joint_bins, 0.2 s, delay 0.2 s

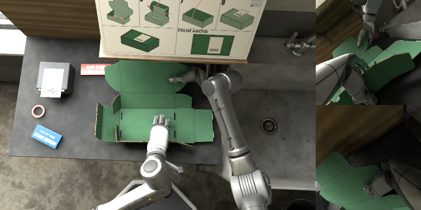R joints 29 15 -15 75 55 -69 73, 690 -83 85, -14 93 -34, 65 -17 -74, 0, tips 17 41 133, 25 54 135, 4 54 134, -12 55 131. L joints 8 6 -60 94 -34 -68 65, 488 -50 27, 21 -2 -98, -97 9 -21, 80, tips 11 -3 134, 25 -99 135, 6 -99 136, -11 -100 131. Torso joints 863. Base. Camera 381 -25 1079, 20 0 -98, 1 -100 1

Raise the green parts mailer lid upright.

114 128 128 148 121 143 118 0 127 128 128 128 127 128 128 128 128 128 128 128 128 128 128 128 128 128 128 196 128 128 128 128 128 128 128 128 128 128 128 128 128 128 128 128
